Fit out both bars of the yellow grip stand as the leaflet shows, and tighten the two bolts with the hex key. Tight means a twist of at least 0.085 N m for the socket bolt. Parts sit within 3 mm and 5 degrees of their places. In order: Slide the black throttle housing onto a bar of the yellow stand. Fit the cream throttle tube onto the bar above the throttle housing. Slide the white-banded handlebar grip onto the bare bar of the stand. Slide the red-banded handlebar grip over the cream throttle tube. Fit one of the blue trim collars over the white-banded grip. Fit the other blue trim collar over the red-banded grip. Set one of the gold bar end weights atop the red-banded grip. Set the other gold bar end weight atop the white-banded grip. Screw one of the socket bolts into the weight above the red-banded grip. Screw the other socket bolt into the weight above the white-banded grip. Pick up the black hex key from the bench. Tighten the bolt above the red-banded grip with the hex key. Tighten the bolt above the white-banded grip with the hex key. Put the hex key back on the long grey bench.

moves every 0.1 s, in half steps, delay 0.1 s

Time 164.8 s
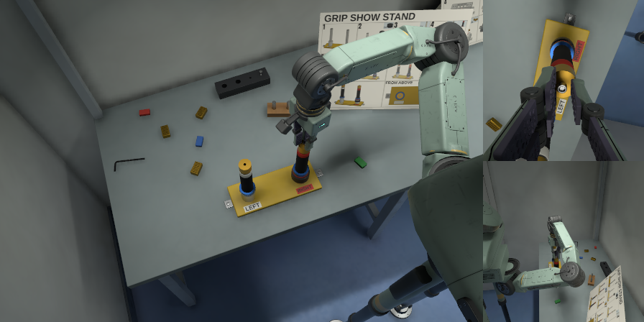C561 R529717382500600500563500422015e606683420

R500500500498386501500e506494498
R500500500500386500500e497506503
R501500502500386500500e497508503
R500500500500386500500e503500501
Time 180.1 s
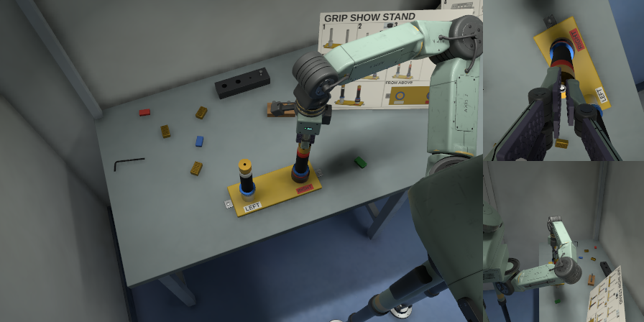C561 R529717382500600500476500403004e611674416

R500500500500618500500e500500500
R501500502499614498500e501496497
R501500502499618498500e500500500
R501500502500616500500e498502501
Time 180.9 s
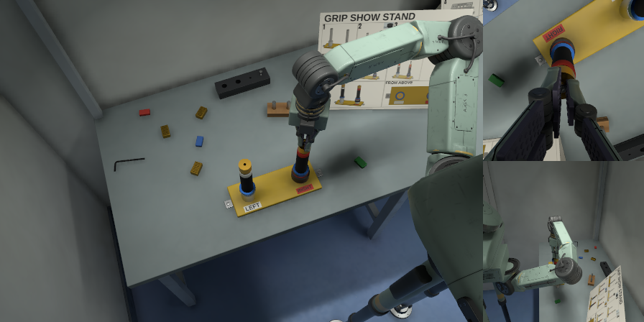C561 R528717382500600500405500531006e610674416

R500500500500556500500
hold
hold
R500500500
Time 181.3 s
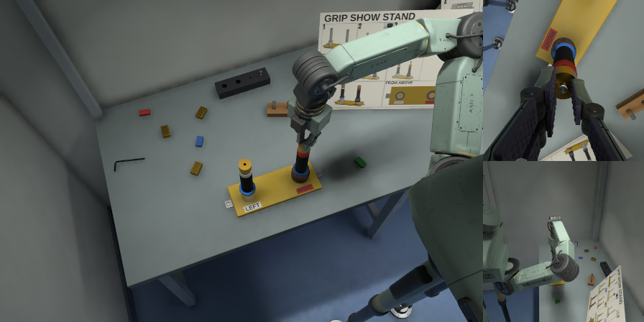C561 R528717382500600500427500568015e613668412

R500500500500492500500
R500500500500454500500
R500500500500414500500e476554531
R500500500500390500500
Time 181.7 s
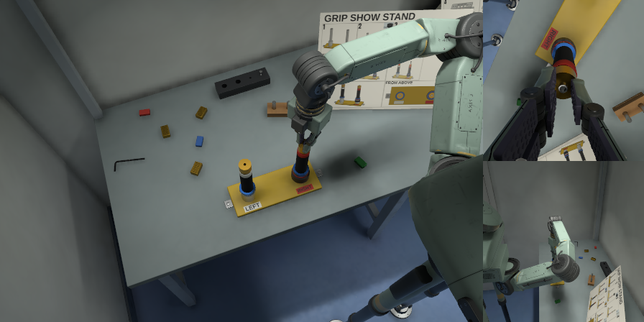C561 R529717382500600500419500558015e612670414

R499500498500386500500
R499500498500386500500e479538519
R499502498500384500500e485526512
R502500499500386500500e493512505
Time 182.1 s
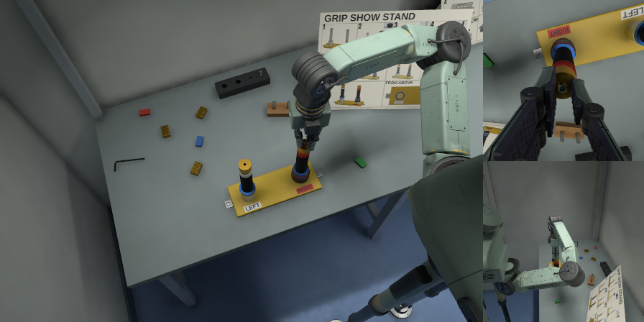C561 R528717382500600499402500482015e606682420

R502500499500384500500e500500500
R500500500501384502500e503494497
R500500500501384502500e502498499
R500500500500384500500e498502501
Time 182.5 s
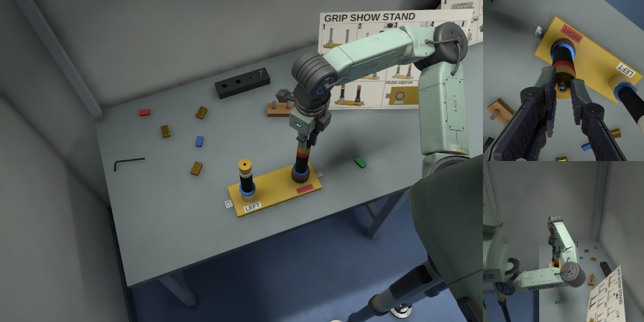C561 R529717382500600500445500417015e606683420

R502500499500384500500e504496499
R502500499500384500500e506494498
R502500499500384500500e500500500
R500500500500384500500e496504501
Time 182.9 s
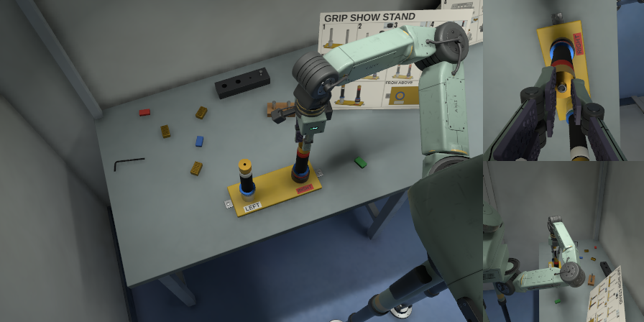C561 R529717382500600500523500403015e606683420

R499500503500386500500e502498499
R501500502500386500500e506494498
R500500500500384500500e502498499
R500500500500384500500e501504502
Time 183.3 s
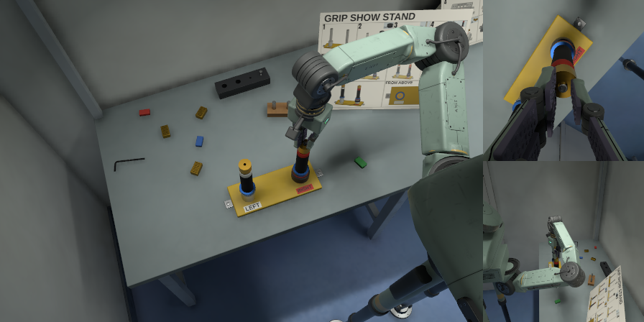C561 R529717382500600500587500450015e606682420

R501500502500386500500e499506503
R501500502500384500500e500508504
R500500500498386501500e499506503
R498500501500384500500e502498499
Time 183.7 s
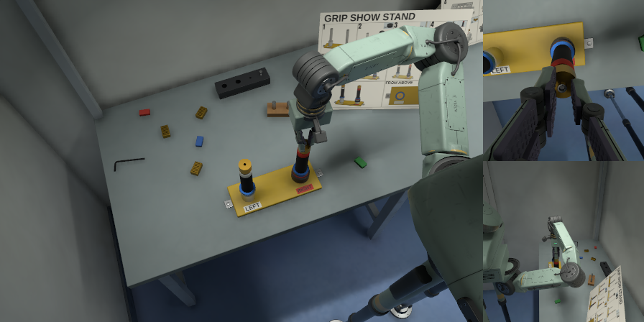C561 R529717382500600500595500530015e606683420

R498500501501384502500e503492497
R500500500501384502500e504496499
R500500500500384500492e498502501
R500500500500396500500e488520507
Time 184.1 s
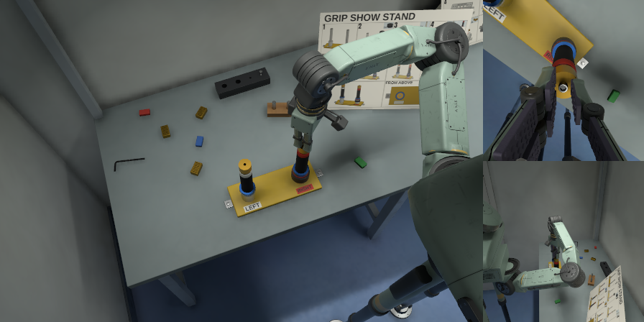C561 R529717382500600500543500590015e606683420

R498500501500420500500
R500500500500490500500
R499500498500564500500
R501500497500608500500e535436474
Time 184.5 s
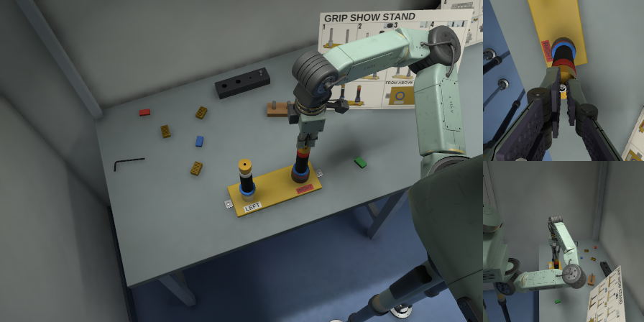C561 R529717382500600500495500600006e604686421

R501500497500614500500
R501500497499614498500e520458479
R501500497499614498500e505486492
R499500498500616500500e501496497
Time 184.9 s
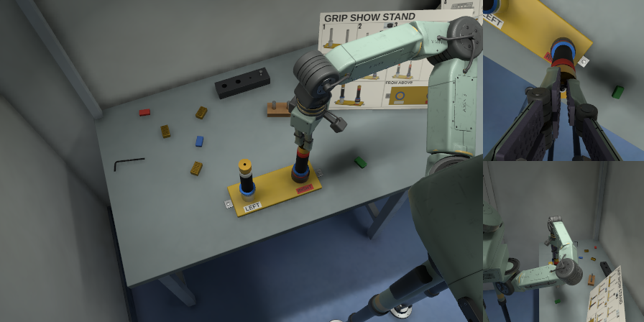C561 R529717382500600500567500574005e610675416

R499500498500616500500e504496499
R499500498500616500500e501502502
R499500498500616500500e499504503
R499500498500614500500e502500499
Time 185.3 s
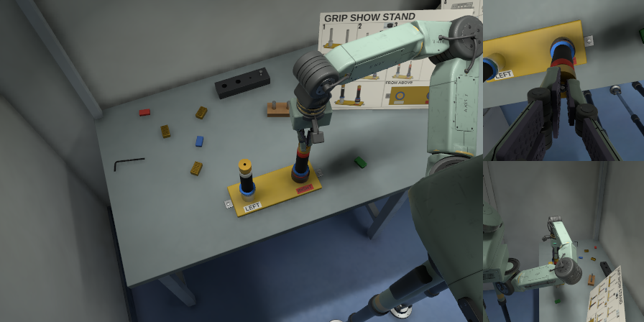C561 R529717382500600500600500501005e611674416

R499500498500616500500e504496499
R499500498500614500500e500500500
R499500498500614500500e499502503
R498500501498616501500e499498498
